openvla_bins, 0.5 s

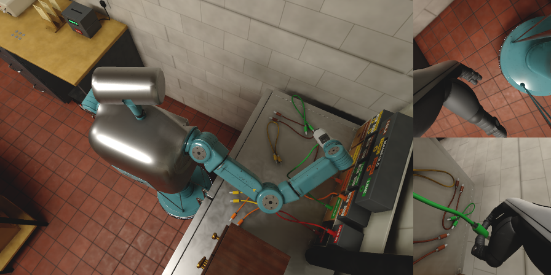R 506 11 1064, 53 10 84, -42 -83 37, 4, tips 17 33 106, 18 59 107, 6 45 62. L -372 100 1739, -25 90 35, -16 32 -93, 96, tips 15 12 123, 21 -106 124, 4 -106 125. Base. Camera 2282, -5 -39 -92

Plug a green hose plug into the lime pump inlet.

158 158 121 132 156 190 0 129 127 128 128 128 127 128 128 128 128 128 128 128 128 128 255 128 128 128 128 128 128 128 128 128 128 128 128
